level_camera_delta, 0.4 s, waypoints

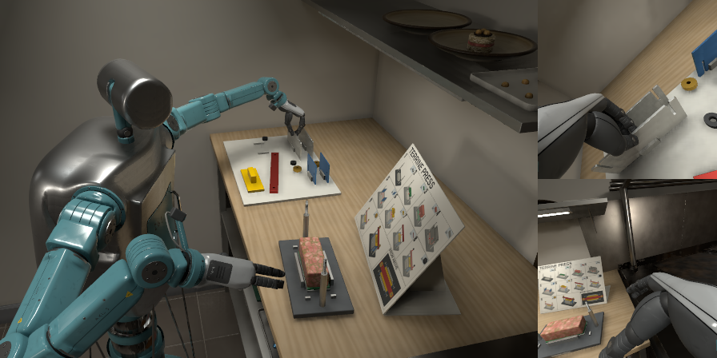R -38 623 736, 29 65 71, 93 0 -37, 96, tips 15 -12 123, 24 105 124, 6 106 125. L 98 809 1787, 0 100 0, -97 0 -23, 0, tips 15 -39 124, 23 -53 125, 6 -53 124. Base. Camera 893, 0 50 87, 100 0 0

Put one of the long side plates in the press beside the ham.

Rt500500500i500500500m500500500 L500473494500502500500t502486495i498507497m499506497 B500500500
